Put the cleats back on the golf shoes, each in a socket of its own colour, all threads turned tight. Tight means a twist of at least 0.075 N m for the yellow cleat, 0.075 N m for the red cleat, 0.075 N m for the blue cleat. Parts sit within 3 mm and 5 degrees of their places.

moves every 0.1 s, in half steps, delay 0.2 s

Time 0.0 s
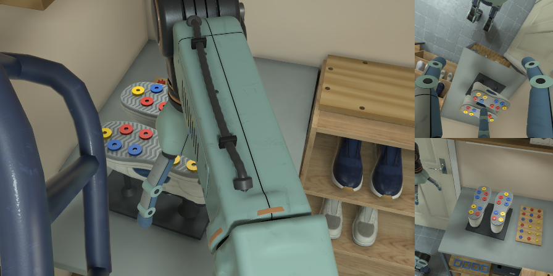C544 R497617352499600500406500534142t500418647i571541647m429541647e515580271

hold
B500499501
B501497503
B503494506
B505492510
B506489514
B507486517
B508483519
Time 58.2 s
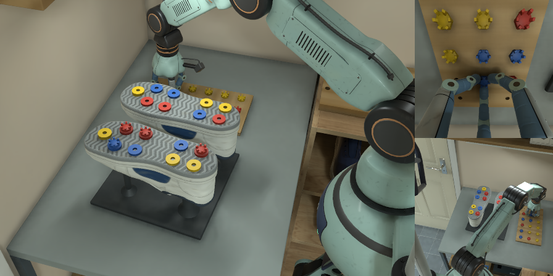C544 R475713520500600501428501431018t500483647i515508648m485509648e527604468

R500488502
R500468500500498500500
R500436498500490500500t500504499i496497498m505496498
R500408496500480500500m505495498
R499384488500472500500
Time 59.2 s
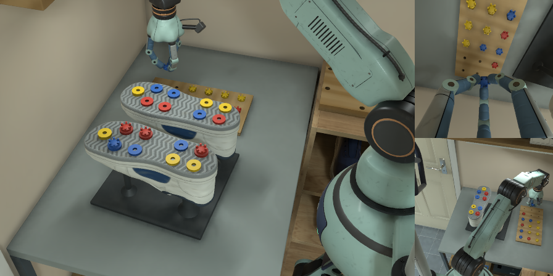C544 R474677513500600501453500412017t500484647i515508647m485509647e535580456

R485444383498454498500
R485460377498452498500
R485474373498452498500
R484482369498452500500
R484490367498452500500
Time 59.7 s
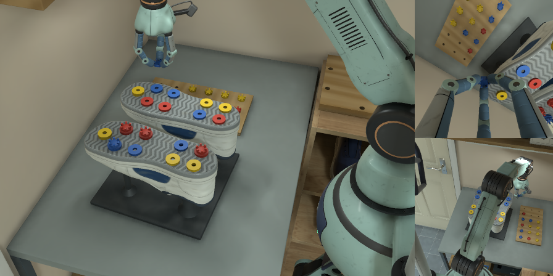C544 R471660482500600501495501400017t500484647i515508647m485509647e540565437

R484496365498452500500
R482502367500456500500
R482506369498460500500
R485510375498462500500
R487514387498464500500
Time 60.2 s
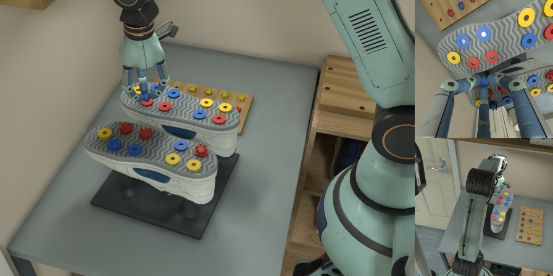C544 R467659446500600501537501407017t500484647i515508647m485509647e543559422

R491516414498470498500
R493514444498476498500
R495508474498486500500
hold
R500500500
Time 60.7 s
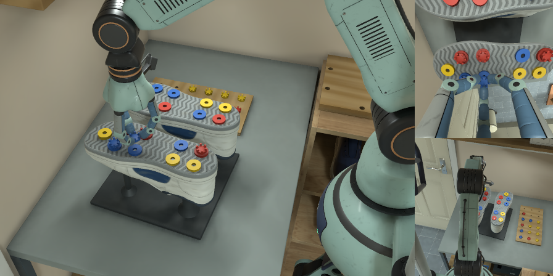C544 R465662423501600500562500422017t500484647i515508647m485509647e541560416

hold
R500502500t500505498i495497498m506495497
R500516502t500506497i494497497m507495496
R500528504m507494496
R500526504
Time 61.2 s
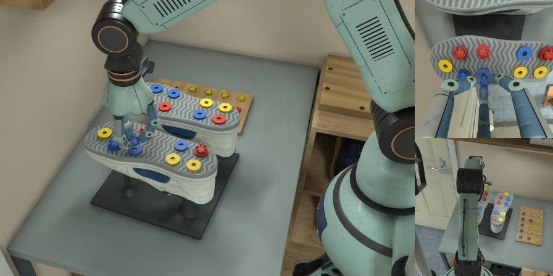C544 R465664422500600500563500422017t500485647i514508647m485509647e540560416

R500518502500502500500
R500508500500518500500
R500502500500542500500
R500504500500574500500t500506498i494496497
R502504500500602500500t500507497i493496496m508494496
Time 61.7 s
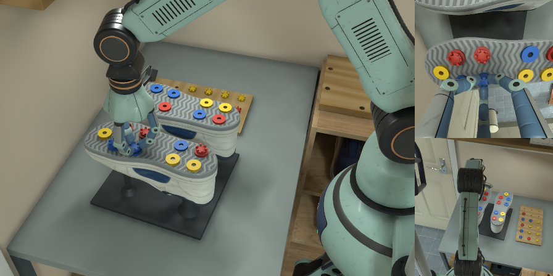C544 R464667423500600500550500413017t500485647i514508647m485509647e539561416

R502502498500614500500t500508497i492495496m509493496
R502502498500618500500i492496496
R500502498500618500500
R500502498500618500500m509493495
R500502498500618500500
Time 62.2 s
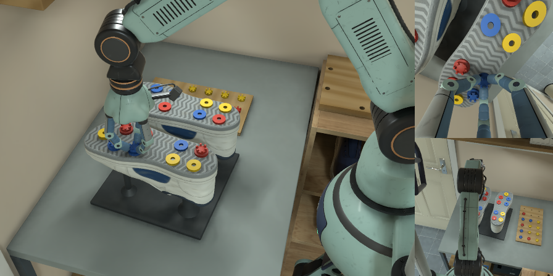C544 R465668423500600500452500412016t500485647i514507647m485508647e539561416

R500502498500618500500
R500502498500618500500
R500502498500614502500
R500502498500612502500
R500502498500606500500
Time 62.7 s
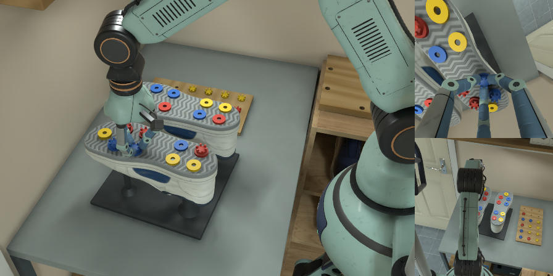C544 R465668422500600500401500512016t500485647i514508647m485509647e539561416

R498502500498594500500
R498502500498580502500
R500502500500564502500
R500502498500552500500
R498502498500544500500
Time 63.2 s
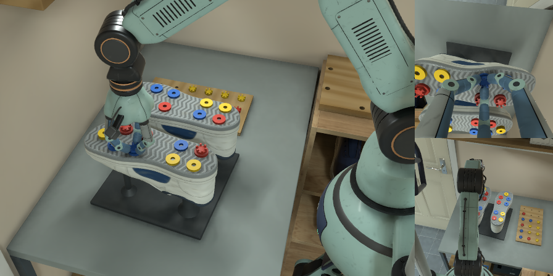C544 R465668422500600500433500574016t500485647i515507647m486510647e539561416

R498502500500538500500i491498497m507490496
R498502500500528500500
R498502500500518500500i490499497m506489496
R498502500500512500500
R498502500500512500500
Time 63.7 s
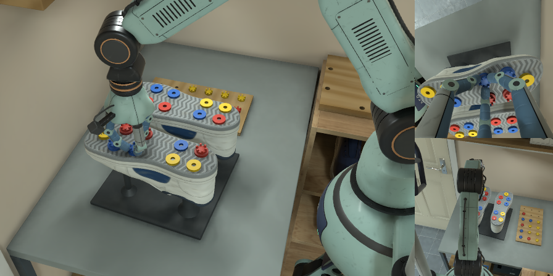C544 R465668422500600500458500591016t500485647i516506647m487511647e539561416

R500500500500498500500i490500496m505488495
hold
hold
Ri489501496
hold
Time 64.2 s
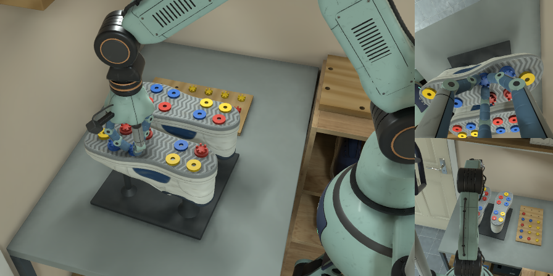C544 R465668422500600500459500591017t500485647i516507647m487511647e539561416

Rt500505498i493500498m504494497
Rt500501500i498500500m501498500
R500494500t500498500i502501500m499501500
R498482500t500496500i503502500m497501500
R500474506500498500500t500492499i505503499m494502499
R509474525500488500500i504503499m494501499
R517476553500480500500i502503500
R525474587500474500500t500499500i500502500m498499500
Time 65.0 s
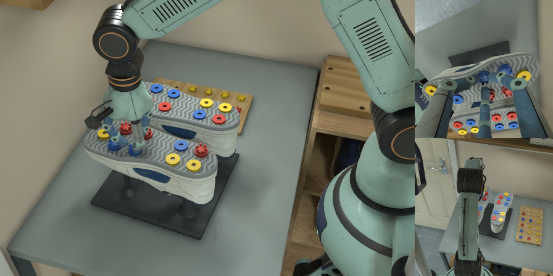C544 R465664423500600500457500590026t500479647i520509647m483512647e541560417

R533474612500470498500
R535480622502464498500
R535486624502460500500
R535494626500454500500
R535502628500450500500
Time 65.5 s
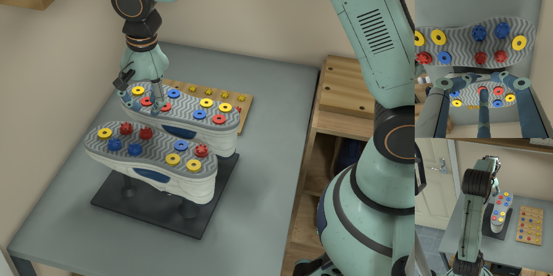C544 R472658450500600500434500575030t500477647i521511647m480512646e546558426

R531512628502446500500
R525526623502442500500
R519546617502438498500
R508564610502434498500
R493584593502432500500
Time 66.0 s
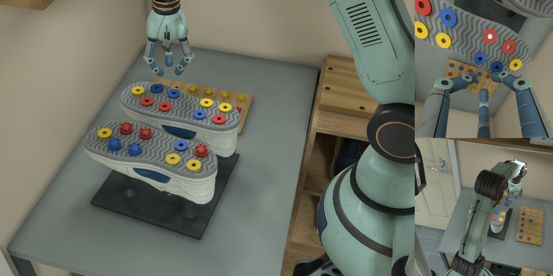C544 R481661484500600499406500534030t500477647i521511647m480512646e544564441

R480604573502432500500
R469616552502432500500
R462622534502432502500
R463618518502436502500
R470606508502442502500
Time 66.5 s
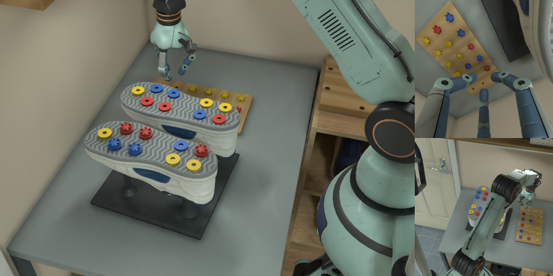C544 R477687505500600499404500472030t500477647i521511647m480512646e532584457

R482582501502448502500
R490552499502458502500
R496524498500478500500
R500508498500494500500
hold
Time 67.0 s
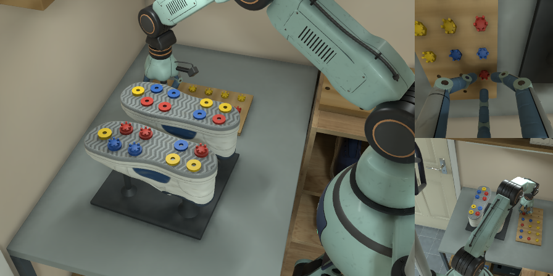C544 R471708507500600500427500432030t500477647i521511647m480512646e526596461

hold
R500514498
R500526498500498500500
R498528500
R498520500
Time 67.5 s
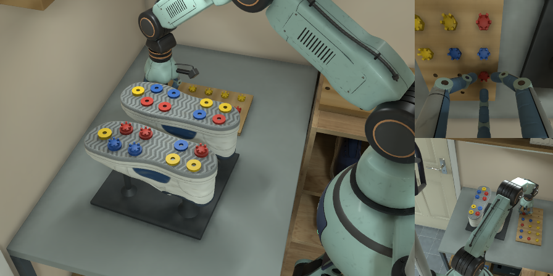C544 R472711507500600500428500431030t500477647i521511647m480512646e525598461

R500510500
hold
hold
Rt500505500i496498500m504497500
hold
Rt500505500i496498500
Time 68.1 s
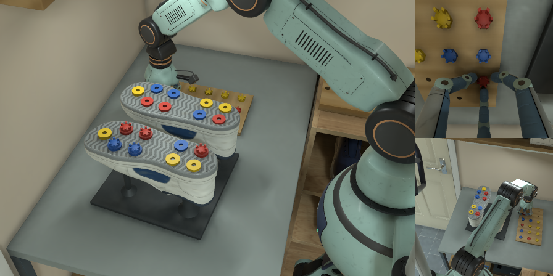C544 R471714507500600500428500430030t500477647i520511646m480512646e524599462

Rt500505500i496498500m504498500
Rt500505500i496498500m504498500
Rt500505500i496498500m504498500
Rt500500499i495497500m500500499
Rt500503499i497499499m503498499
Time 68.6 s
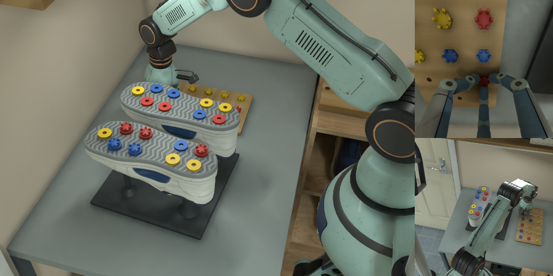C544 R471713507500600500428500430018t500484647i516509647m485509647e524599462

Rt500504498i496498498m505497498
Rt500505498m505497498
R500496500
R500482500
R502452498500494498500
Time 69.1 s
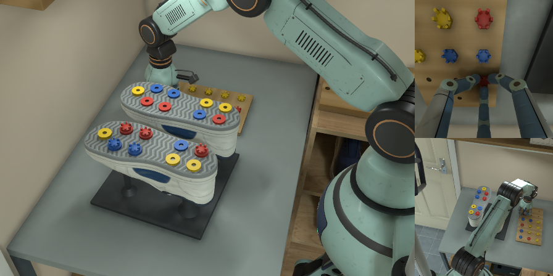C544 R471713507500600500428500430017t500484647i515508647m486508647e524599462

R506420492500484498500
R511396481500474500500
R518380471500468500500
R526374458500464500500
R533382448500460498500
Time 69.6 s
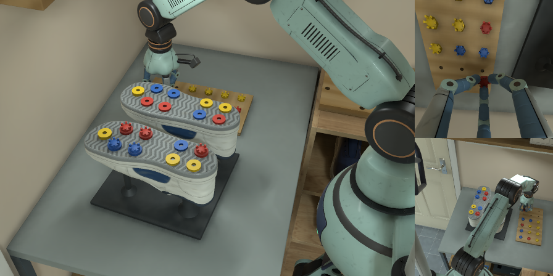C544 R473694504500600500439500421017t500484647i515509647m486508647e531583455

R540390436500456498500
R546402423500454498500
R553416411498452498500
R560434400498452498500
R566454392498454498500
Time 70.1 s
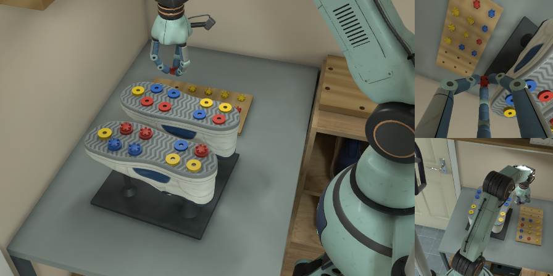C544 R484665487499600502474501403017t500484647i515509647m486508647e547561438

R570478388498456498500
R568498388500456498500
R566516392500460498500
R555528413498464498500
R537530442498470498500
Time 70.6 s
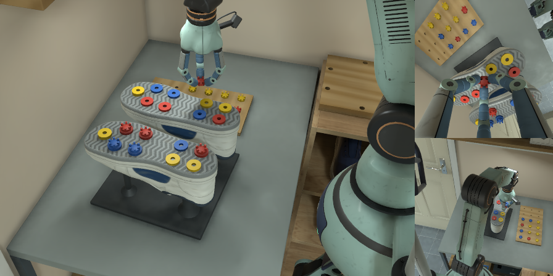C544 R504658455499600502520502402017t500484647i515509647m486508647e568548420

R518524467498480498500
R507510488498490498500
R502502498
hold
hold
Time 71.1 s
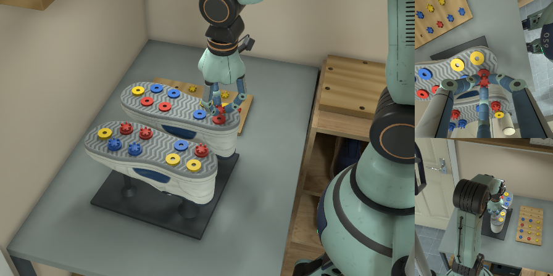C544 R509663447500600501535501406017t500484647i515509647m486508647e571547417

R496514500t500506498i493496496m507495496
R494528500i492495496m508494496
R496526500
R498516500500504500500t500507497
R500508500500520502500m508495496
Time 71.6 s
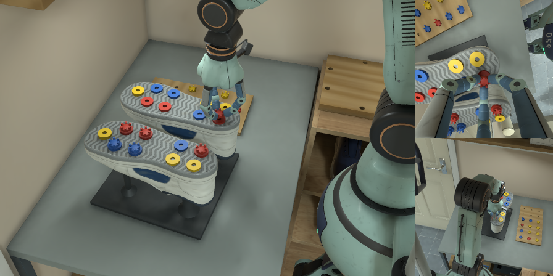C544 R508667447500600501535501406017t500484647i515508646m486508647e568548419

R500504500500542502500
R500502500500574500500
R500502500500602500500
R500502500500614500500
R500502500500616500500
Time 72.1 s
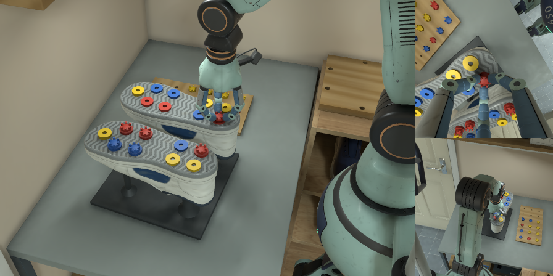C544 R508668447500600501473501404016t500484647i515508647m487508646e567548419

R500502500500618500500
R500502498500616500500
R500502498500616500500
R500502498500618500500
R500502498500618502500
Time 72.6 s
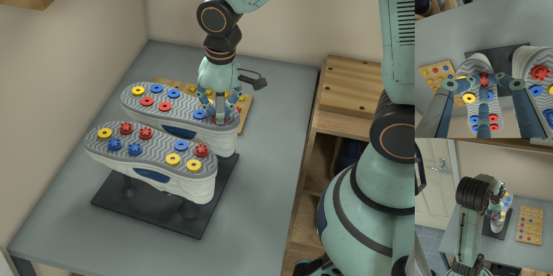C544 R508668447501600500405501469016t500484647i515507646m486507646e567548419

R500502498500616502500
R500502498500614500500
R498502498500606500500
R498502498500594502500
R500502498500580502500
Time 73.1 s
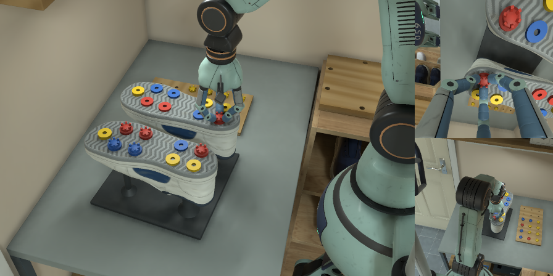C544 R508668447501600500427501568016t500484647i514508646m486507646e567548419

R498500500500566500500
R498500500500552500500
R498502498500542500500i491498496
R498502498500536502500
R498500500500528502500i490500496m506491496
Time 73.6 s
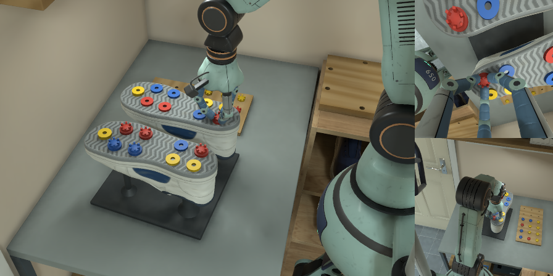C544 R509668447500600499476501597017t500485647i516506646m487510646e567548419

R498500500500518500500
R496500500500512500500i490501496m505490496
R500500500500498500500
R500500500
Ri490501497m505490496
